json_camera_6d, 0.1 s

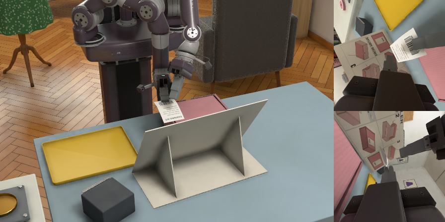R -6 -37 1762, 7 51 -85, -2 -86 -52, 0. L 25 -53 1681, -27 96 -4, 37 15 92, 0. Base. Camera 1044, -2 -85 -52
{"right": {"position": [-0.006, -0.037, 1.762], "rotation": [0.997, -0.053, 0.054, -0.018, -0.856, -0.517], "gripper": 0.000}, "left": {"position": [0.025, -0.053, 1.681], "rotation": [-0.887, -0.230, 0.400, 0.374, 0.147, 0.916], "gripper": 0.000}, "base": [0.000, 0.000, 0.000]}

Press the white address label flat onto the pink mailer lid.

{"right": {"position": [-0.008, -0.036, 1.761], "rotation": [0.997, -0.055, 0.053, -0.019, -0.856, -0.517], "gripper": 0.000}, "left": {"position": [0.023, -0.052, 1.679], "rotation": [-0.887, -0.229, 0.400, 0.375, 0.145, 0.915], "gripper": 0.001}, "base": [-0.013, 0.021, -0.004]}
